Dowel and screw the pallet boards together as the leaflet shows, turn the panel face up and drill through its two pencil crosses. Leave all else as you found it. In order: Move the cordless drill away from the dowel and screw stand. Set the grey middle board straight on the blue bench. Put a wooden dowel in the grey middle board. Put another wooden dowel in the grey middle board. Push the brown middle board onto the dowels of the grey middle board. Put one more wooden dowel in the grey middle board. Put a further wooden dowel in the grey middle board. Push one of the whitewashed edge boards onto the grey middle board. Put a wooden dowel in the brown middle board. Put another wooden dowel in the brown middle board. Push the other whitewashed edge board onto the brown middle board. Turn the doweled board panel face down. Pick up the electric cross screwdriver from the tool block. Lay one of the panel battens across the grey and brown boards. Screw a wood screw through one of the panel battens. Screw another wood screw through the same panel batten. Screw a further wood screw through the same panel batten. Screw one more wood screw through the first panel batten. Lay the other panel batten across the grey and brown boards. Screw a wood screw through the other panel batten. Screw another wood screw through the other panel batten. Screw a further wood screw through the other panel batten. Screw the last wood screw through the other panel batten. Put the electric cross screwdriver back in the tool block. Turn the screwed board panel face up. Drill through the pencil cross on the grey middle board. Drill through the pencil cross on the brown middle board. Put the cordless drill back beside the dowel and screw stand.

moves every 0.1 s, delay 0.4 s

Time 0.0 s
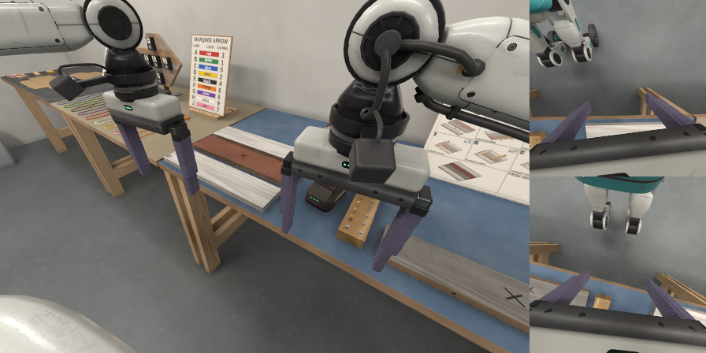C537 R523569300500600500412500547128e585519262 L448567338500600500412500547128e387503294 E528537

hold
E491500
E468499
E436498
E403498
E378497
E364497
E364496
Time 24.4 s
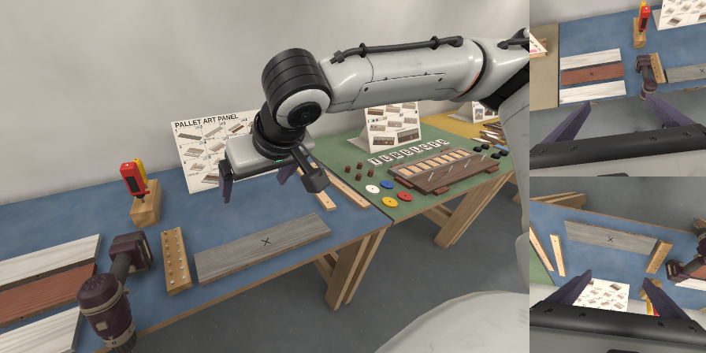C536 R493570340480586546410502456119e580510322 L392551271483591538591500540128e374520183 E469536

R501500500 B496500458
B497500475
hold
R498500500 L498501499
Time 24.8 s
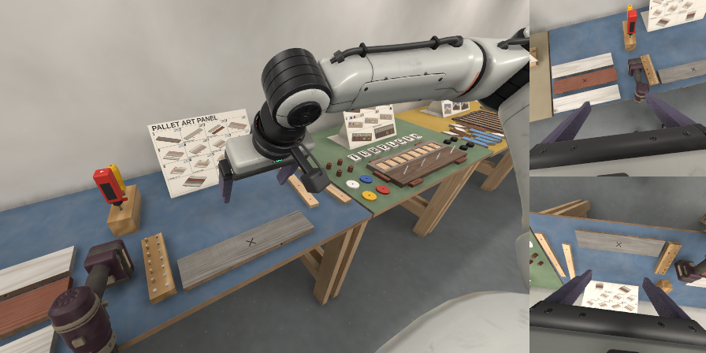C536 R493570340480586546410502457119e580510322 L392551271483591538591500540128e374520183 E469536

hold
hold
hold
L488512510503495505476
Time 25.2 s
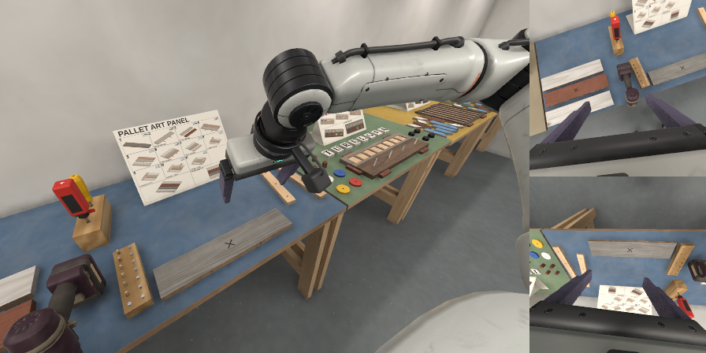C536 R493570340479586546410502456119e581510322 L392551271483591538591500541128e374520183 E469536

L475524519507490510500
L471527521509489512500
L470524519510489512500
L469522517511490512500
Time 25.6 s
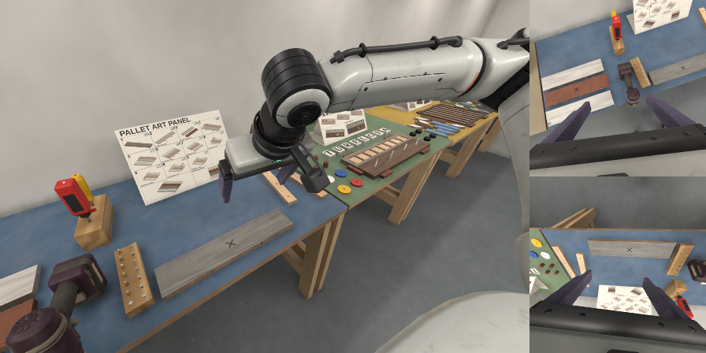C536 R493570340480586546410502457119e580510322 L392551270483591538591500540128e374520182 E469536

L468522515511490512500
L468521513511490512500
L469520511512491512500
L469520509512492512500
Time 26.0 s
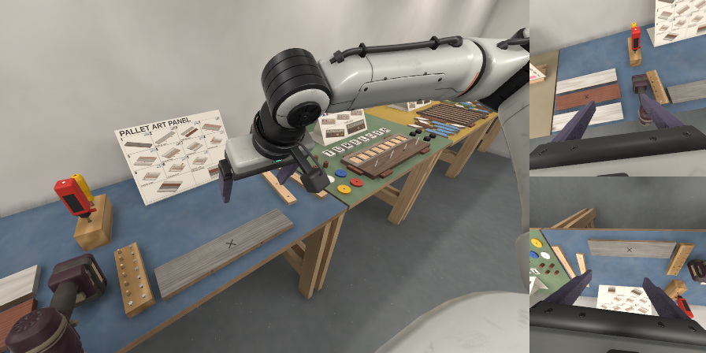C536 R493570340480586546410502456119e580510322 L381561278465583543584508553105e373525184 E469536

L469519508512492512500
L470519506513492513500e499513505
L472520504513493513500
L473520501513494513500
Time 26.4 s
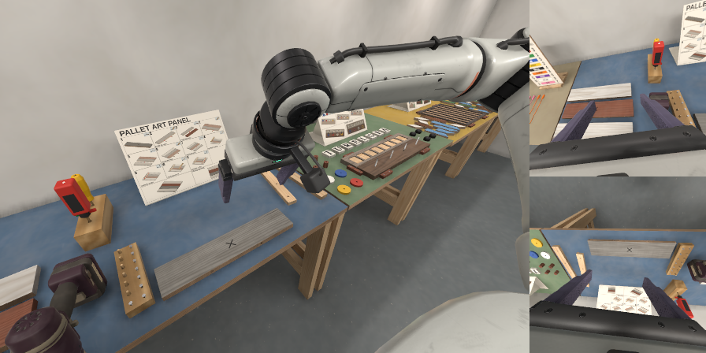C536 R493570340480586546410502456119e580510322 L366571285442565549572512568104e372531184 E469536

L474521499512494513500
L477521495512495513500
L481522491513497513500
L487523483513499513500
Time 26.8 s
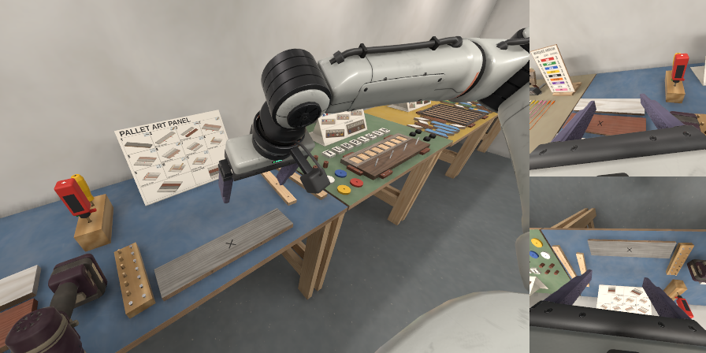C536 R493570340480586546410502456119e580510322 L353580288426544551561511578104e372537186 E469536

L496523476511502512500
L509520470508507509500
L520517466506511506500
L527514464504513504500
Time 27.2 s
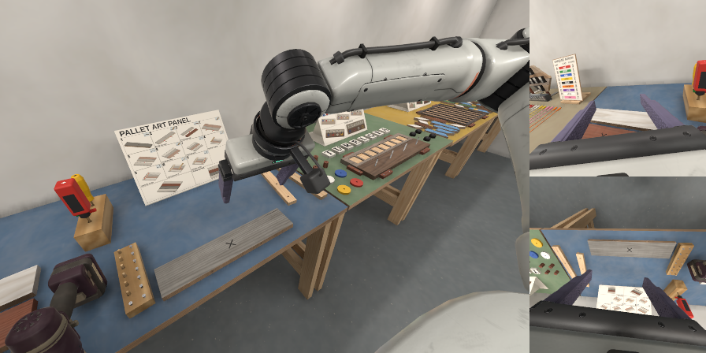C536 R493570340480586546410502456119e580510322 L342590285416518551553507585104e372546188 E469536

L531512463502514502500
L535509463501514500500
L537506464500515499500
L538505466499515498500
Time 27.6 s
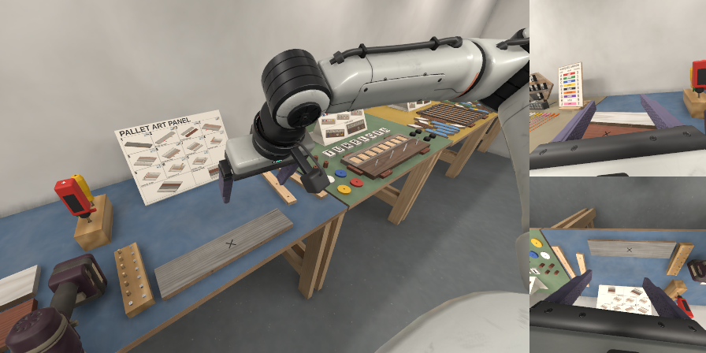C536 R493570340480586546410502456119e580510322 L345599272420499560560503580104e374552180 E469536

L539505467498515498500
L539505471498514498500
L539507479499512498500
L537511497500507499500
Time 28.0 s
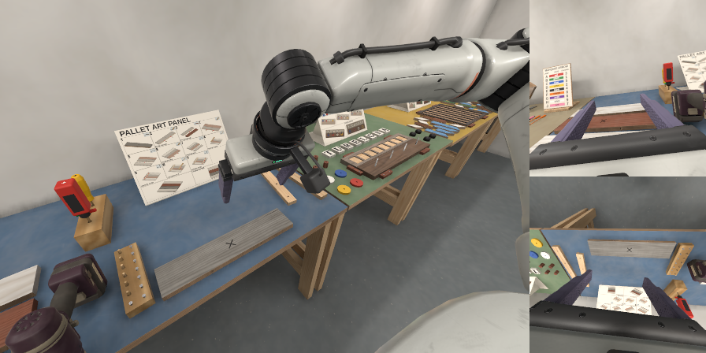C536 R493570340480586546410502456119e580510322 L360604256435498576576502565104e378548163 E469536

L535514514500503500500e491528522
L534516522e492537526
L534516523
L534514523
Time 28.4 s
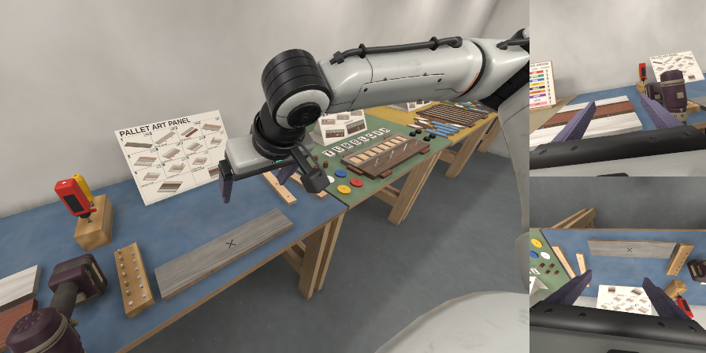C535 R493570340480586546410502456119e580510322 L378607243452503588588500548104e383542153 E469536

L533515522
L530511521
L528507520
L524504520e506523523
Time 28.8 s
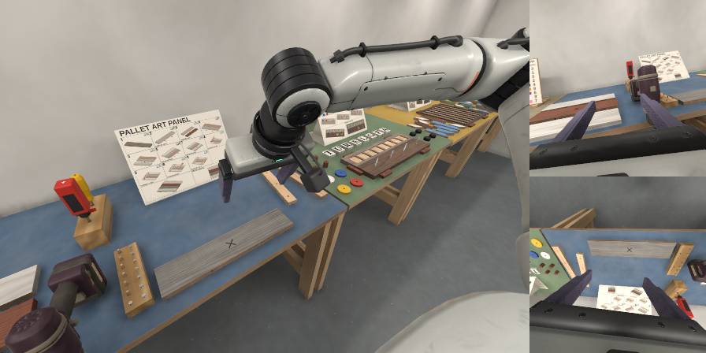C536 R493570340480586546410502456119e580510322 L392612249454503589589500546104e380557164 E469536

L520501518e506518521
L512500511
hold
hold
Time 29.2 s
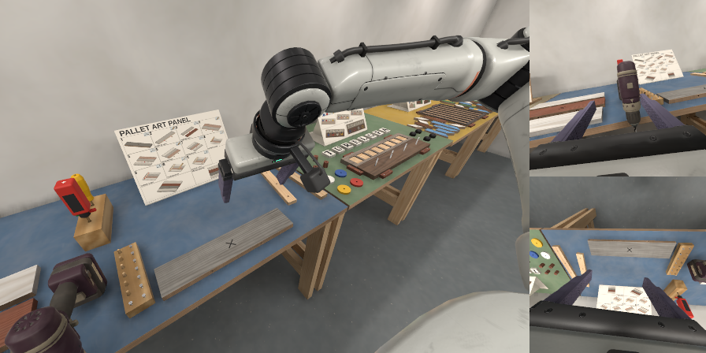C536 R493570340480586546410502456119e580510322 L406617259454502589589500546104e382573175 E469536

hold
hold
L494504512500500500496
L489508523
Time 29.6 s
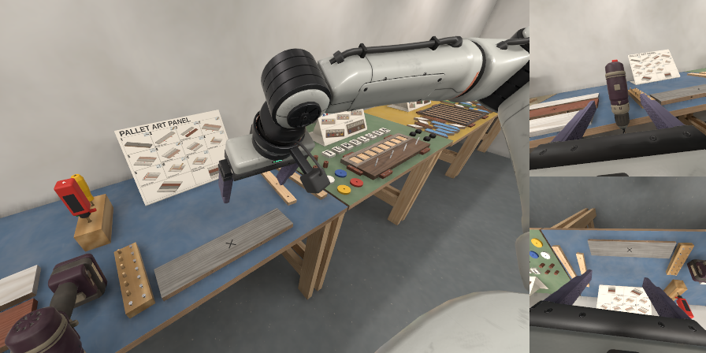C536 R493570340480586546410502456119e580510322 L413618265454503589589500546104e384578181 E469536

L487508527
L488506525
L489503523
L489501521
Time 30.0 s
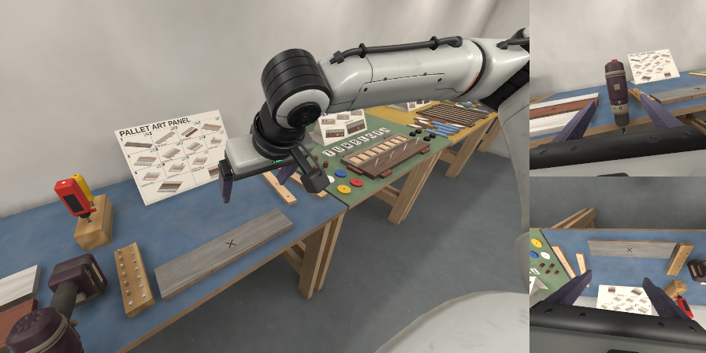C535 R493570340480586546410502456119e580510322 L412619267454503589589500546104e383578182 E469536

L490501519e497496511
L491501517
L494501513
L496500508
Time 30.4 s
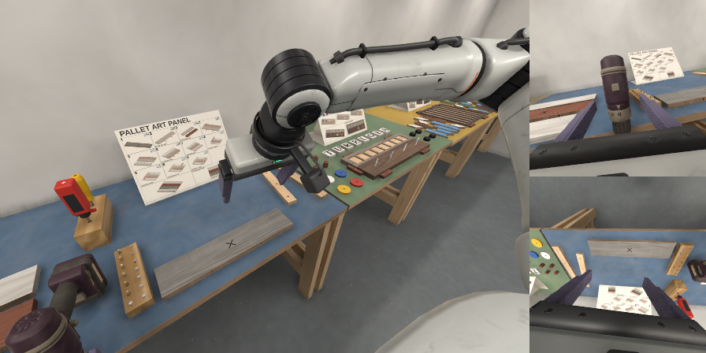C536 R493570340480586546410502456119e580510322 L407622277454502589589500546100e383579187 E469536

L498500504
hold
hold
L500500499500500500472
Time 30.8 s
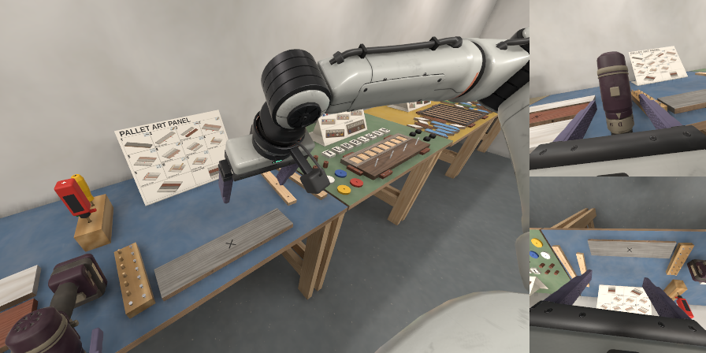C536 R493570340480586546410502457119e580510322 L402622286454502589589500546100e382578191 E469536

hold
hold
hold
hold
hold
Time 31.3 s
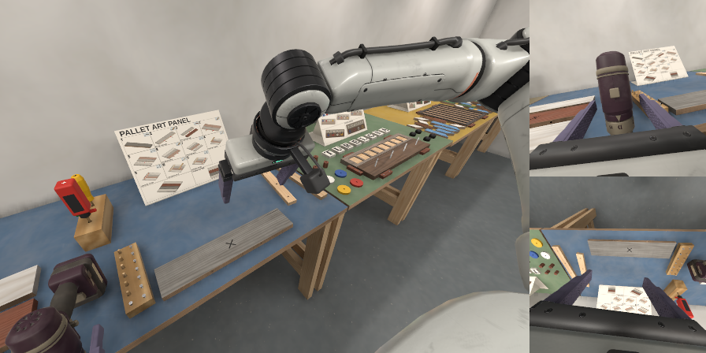C536 R493570340480586546410502456119e580510322 L402622287454503589589500546100e382578191 E469536

hold
hold
L500500500500500500460
L500500500500500500460
L500500500500500500460
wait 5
L500500500500500500460
L500500500500500500490
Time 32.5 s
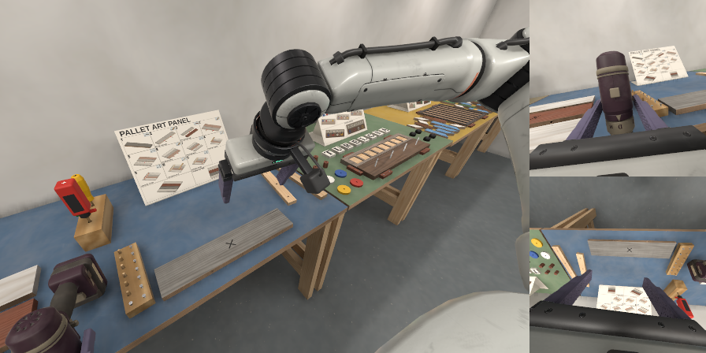C536 R493570340480586546410502456119e580510322 L402622286454503589589500546072e382578191 E469536

L500500500500500500490
L500500500500500500490
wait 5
L498495503497500498500
L497491506494500497500
L495485508493500497500
L495484508493500497500
L495483509493500497500
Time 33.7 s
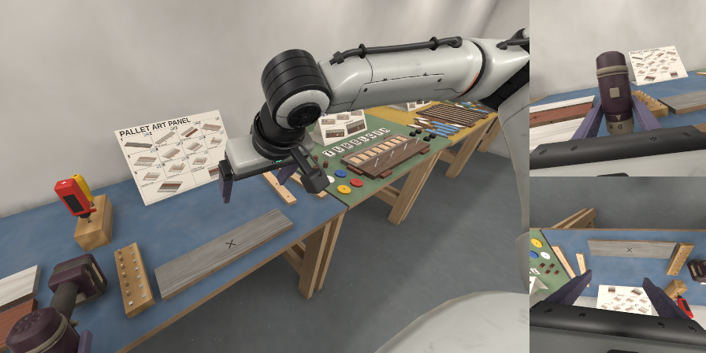C536 R493570340480586546410502456119e580510322 L402622286454503589589500546062e382578191 E469536

L495481510493500497500
L493479512492500496500
L492478513491500496500
L492479514491500496500
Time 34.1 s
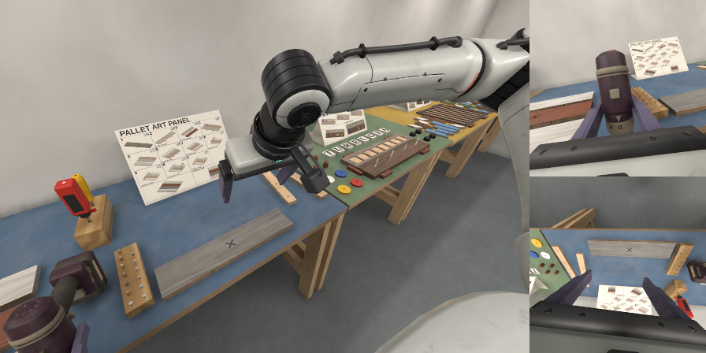C536 R493570340480586546410502456119e580510322 L401619288455515588589500546062e379571189 E469536

L492480514490500496500
L491481514490500496500
L491482514490500496500
L491483515490499496500
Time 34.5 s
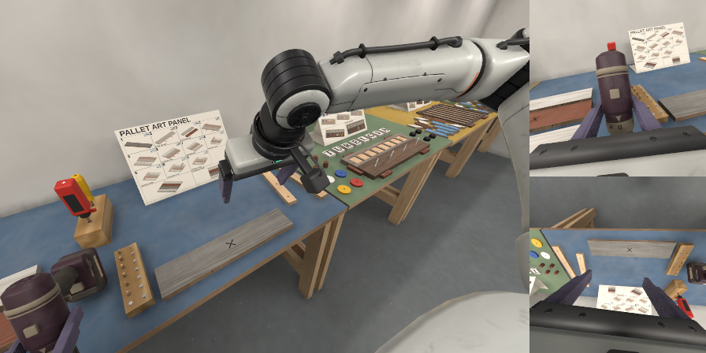C536 R493570340480586546410502457119e580510322 L398612293458535584589499546062e376562188 E469536

L491484516490499496500e498481520
L490485517490500496500e499480520
L490486517489500496500e499481520
L490488517489500496500
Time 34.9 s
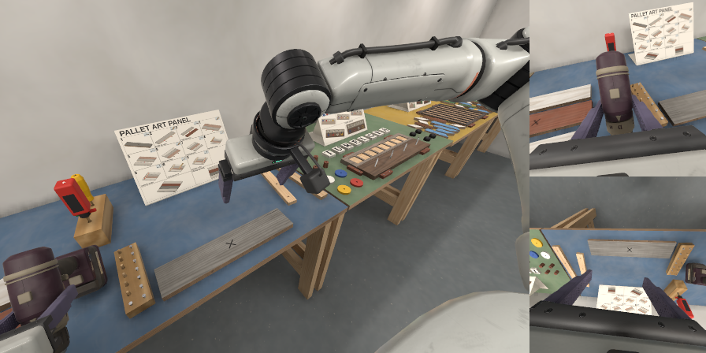C536 R493570340480586546410502457119e580510322 L394605300462554575589499545062e373553192 E469536

L489489518490499496500
L489490518490499496500
L489491519490500496500
L488492519489500496500
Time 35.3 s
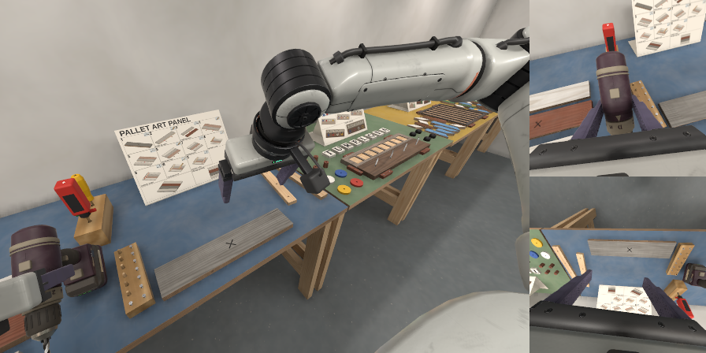C536 R493570340480586546410502457119e580510322 L390600308469571563589499545062e372543201 E469536

L488493519490499496500
L489494518491499497500
L491495516492500497500
L492495513493500498500
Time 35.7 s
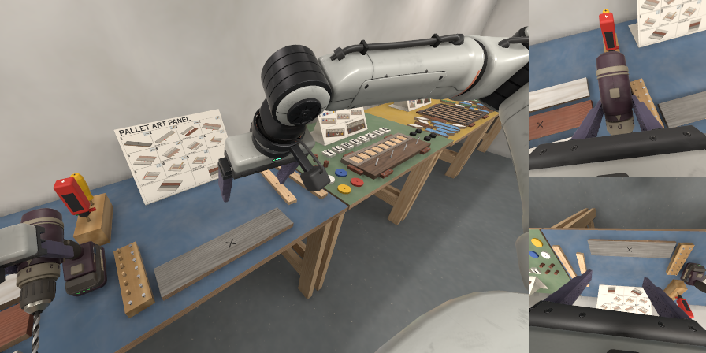C536 R493570340480586546410502457119e580509321 L385597316477585548589499545062e375538213 E469536

L492495512495499499500
L492495512495499499500
L494494511496500498500
L497493507498500500500
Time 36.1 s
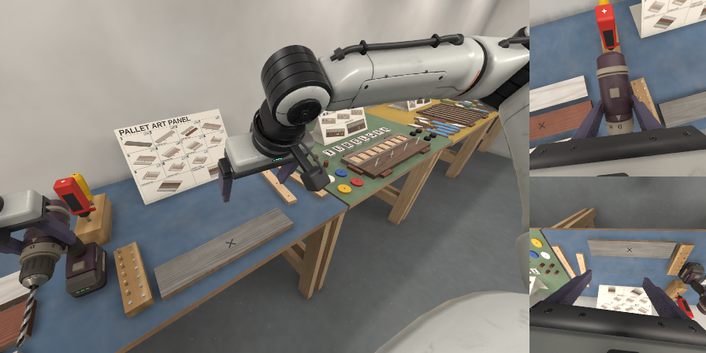C536 R493570340480586546410502457119e581509321 L381597324485594532589499545062e380536228 E469536

hold
hold
hold
L501494499501500500500
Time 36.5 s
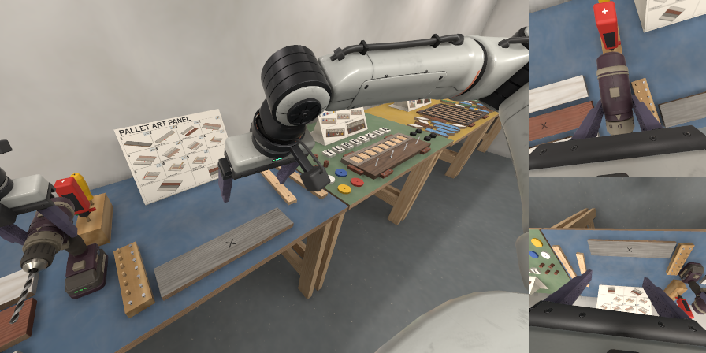C536 R493570340480586546410502457119e581509321 L378598329490597521589499545062e388535239 E469536

hold
hold
L502487497
L502480494
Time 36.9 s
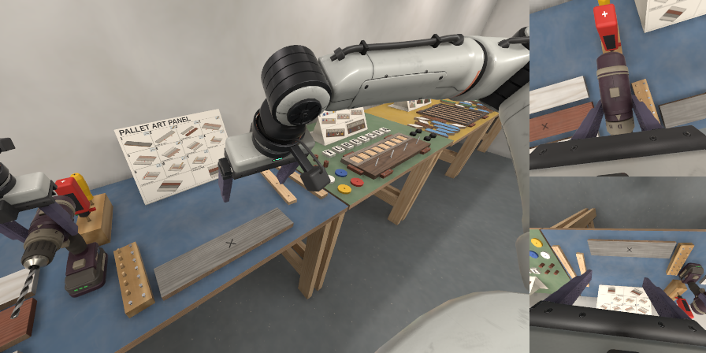C536 R493570340480586546410502456119e581509321 L378598330489597521589500545061e389535240 E469536

L502471489
L502466484502499501500e489484483
L501468483502495500500e490485484
L500475485502491499500e492489486
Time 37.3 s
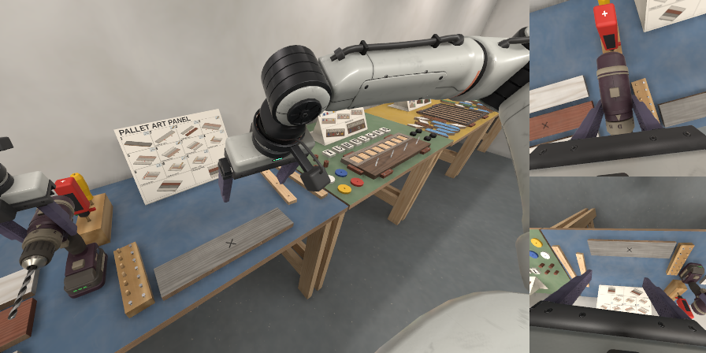C536 R493570340480586546410502456119e581509321 L378596329490597520589500545062e388535240 E469536

L501483488501487498500e495494490
L501486491502484498500e497494495
L502488492502483498500e498494496
L501489492502482498500e498495496
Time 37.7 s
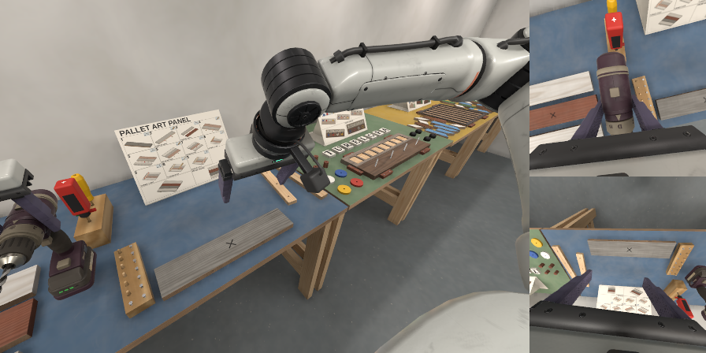C536 R493570340480586546410502456119e581510322 L378587323489597521586499550061e385531234 E469536

L501488492501482498500e499495497
L501489492501483498500e499495497
L501489492501483498500e499495497
L501490492501482498500e499496497
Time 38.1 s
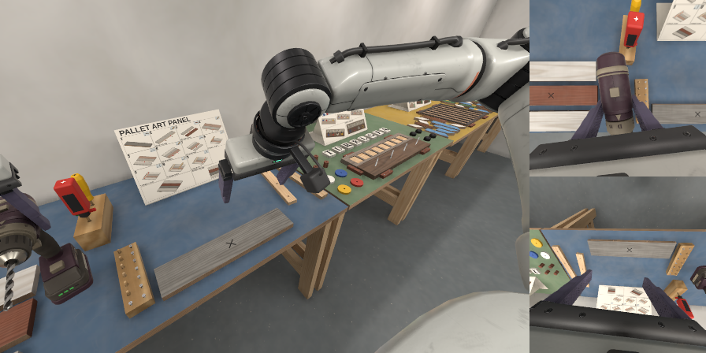C536 R493570340480586546410502456119e581510321 L378583318488598519571495570061e383529232 E469536

L501489492501482498500e500494499
L501489493501483499500e500495499
L501489493501483499500e500495500
L501490493501482498500e500495500
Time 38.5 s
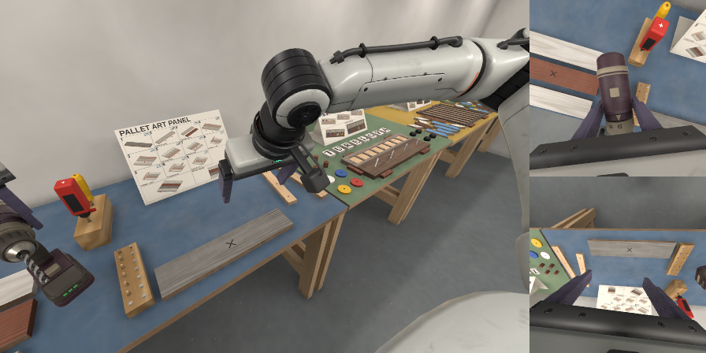C536 R493570340480586546410502456119e581510321 L378582315488598515548493587061e383528231 E469536

L501491493501482498500e500497500
L501491493501482499500e500496500
L501492494501483499500e500497500
L501491494501483499500e501495502
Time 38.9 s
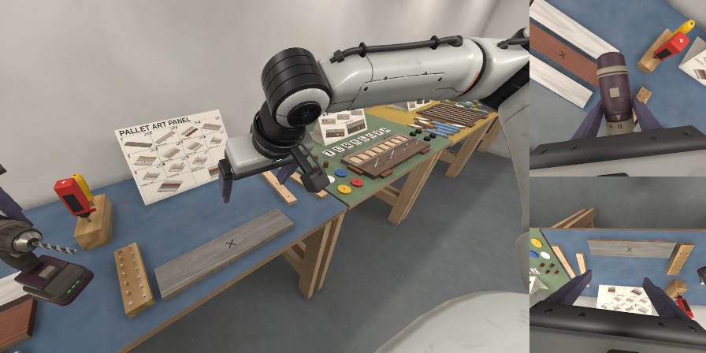C536 R493570340480586546410502456119e581510322 L378580312487598512522491597061e383527230 E469536

L501492494500482499500e502494502
L501492495500482500500e502496502
L501492496501483500500e501496502
L501492496501482499500e500498498
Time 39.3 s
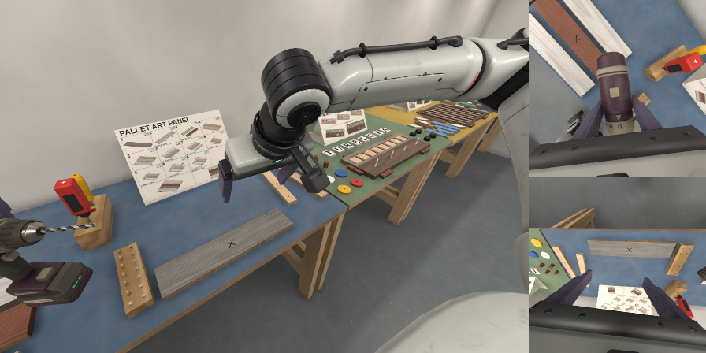C536 R493570340480586546410502456119e581510322 L378579310488599509493491599061e383526230 E469536

L500492495501482499500e500499499
L500493496501482499500e501497500
L500493497501482499500e501497499
L501492497501483499500e501497500
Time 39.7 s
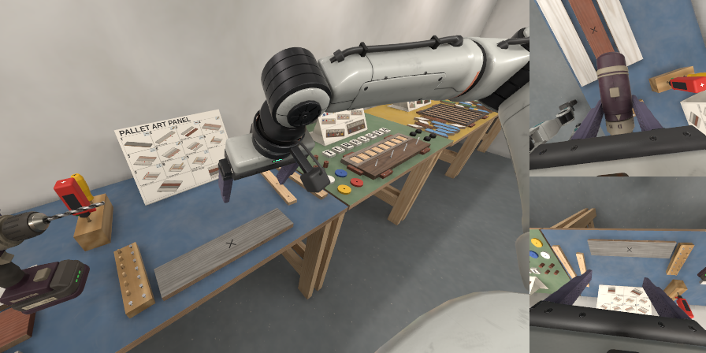C536 R493570340480586546410502457119e581510321 L378578308487599505469491595061e383525231 E469536

L501493497501483500500e501497500
L501494497501482500500e501496500
L500494497501482499500e501498501
L500493498502482498500e500499500
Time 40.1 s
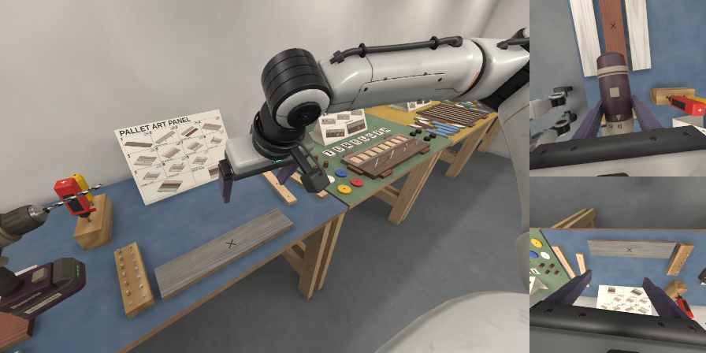C536 R493570340480586546410502456119e581510321 L378578307489599503440491580061e383525231 E469536

L501494498502482498500e500497500
L501494498501483499500e501498501
L500494498501483499500e500500499
L500494499502482498500e500497500
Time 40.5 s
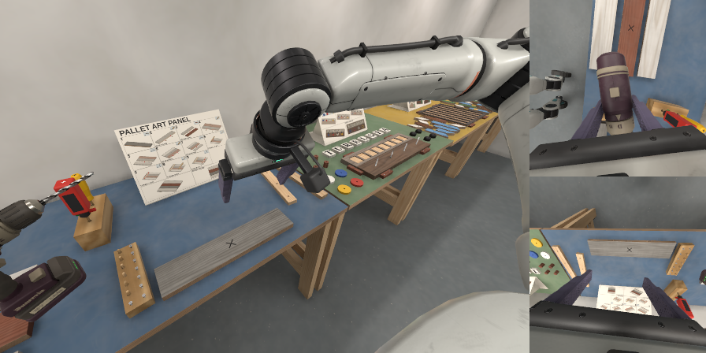C536 R493570340480586546410502456119e581510321 L377577305491600501420492560061e383525231 E469536

L500494499502482498500e500497500
L500494499501483498500e501499501
L501494499501483498500e500500499
L501494499501482498500e500499499
